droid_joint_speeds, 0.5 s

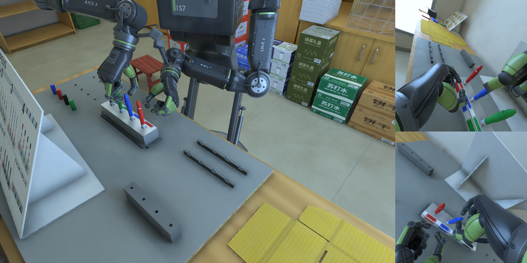R joints 93 31 -98 117 56 -91 107, 464 -88 947, -3 5 -100, 94 -33 -4, 9, tips 21 29 107, 18 62 108, 7 45 64, -10 43 57, -22 41 51. L joints 21 7 -70 111 -48 -93 145, 442 -36 897, 79 -46 -39, -50 -86 0, 8, tips 17 -31 106, 18 -64 108, 6 -43 74, -10 -40 66, -21 -39 59. Torso joints 411. Base. Camera 981 314 1361, -71 -26 -66, -32 95 -3

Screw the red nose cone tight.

[0.09, 0.19, 0.11, 0.06, 0.10, 0.38, -0.76, 0.93, -0.002, 0.008, 0.001, 0.000, -0.005, 0.000, 0.000, -0.002, 0.014, 0.002, -0.005, 0.010, -0.001, -0.001, 0.006, 0.04, 0.06, 0.10, -0.03, 0.08, 0.08, 0.02, 0.92, 0.000, 0.000, 0.000, 0.000, 0.002, 0.000, 0.000, 0.000, 0.000, 0.000, 0.000, 0.000, 0.000, 0.000, 0.000, 0.000, 0.000, 0.000, 0.000]
